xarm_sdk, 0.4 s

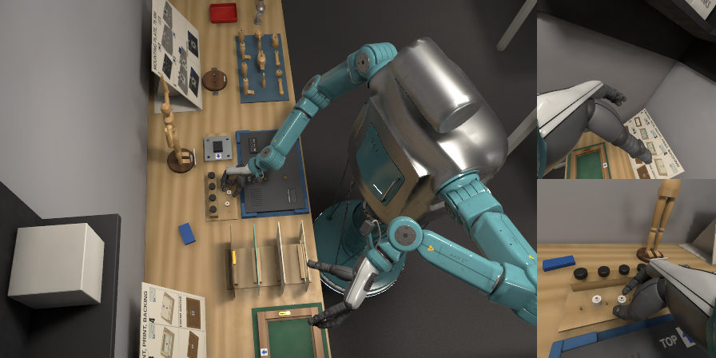R 524 -239 23, 44 35 -83, 62 -78 0, 15, tips 15 26 125, 15 68 126, 7 44 74. L 510 310 609, 79 -37 -49, -37 -92 11, 96, tips 15 12 123, 21 -106 124, 4 -106 125. Base. Camera 705 472 1591, -19 -40 -90, -92 38 3
right.set_servo_cartesian([524.4, -238.7, 23.0, 179.8, -34.1, 38.5])
right.set_gripper_position(135)
right.move_thumb(14.9, 25.5, 124.9)
right.move_index(15.2, 68.0, 125.7)
right.move_middle(6.5, 43.7, 73.8)
left.set_servo_cartesian([510.0, 309.6, 608.5, 167.6, -59.7, -10.9])
left.set_gripper_position(850)
left.move_thumb(15.2, 12.0, 123.1)
left.move_index(21.2, -105.6, 124.2)
left.move_middle(4.1, -106.2, 125.3)
base.move(0.0, 0.0, 0.0)

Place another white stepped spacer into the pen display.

right.set_servo_cartesian([524.3, -238.9, 23.1, 179.7, -34.1, 38.5])
right.set_gripper_position(34)
right.move_thumb(14.9, 33.8, 125.0)
right.move_index(15.2, 59.9, 125.8)
right.move_middle(6.5, 43.8, 73.7)
left.set_servo_cartesian([510.0, 309.7, 608.5, 167.5, -59.6, -10.8])
